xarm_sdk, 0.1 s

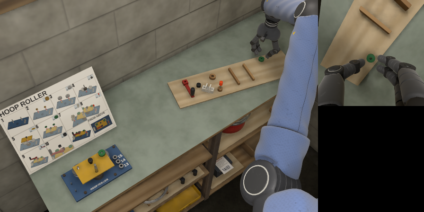R -158 -1144 65, 1 1 -100, 77 -63 0, 31, tips 0 -28 176, 15 27 178, -15 26 178. Base. Camera 376 228 1407, 0 -62 -79, -100 2 -2
arm.set_servo_cartesian([-158.5, -1143.7, 65.4, -179.9, -0.7, 50.7])
arm.set_gripper_position(175)
arm.move_thumb(0.0, -27.5, 176.5)
arm.move_index(15.2, 26.7, 178.1)
arm.move_middle(-15.2, 26.1, 177.9)
base.move(0.0, 0.0, 0.0)

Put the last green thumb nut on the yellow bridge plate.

arm.set_servo_cartesian([-158.5, -1142.7, 63.4, -179.9, -0.1, 50.6])
arm.set_gripper_position(174)
arm.move_thumb(0.0, -27.3, 176.4)
arm.move_index(15.2, 27.1, 178.3)
arm.move_middle(-15.2, 26.3, 177.8)
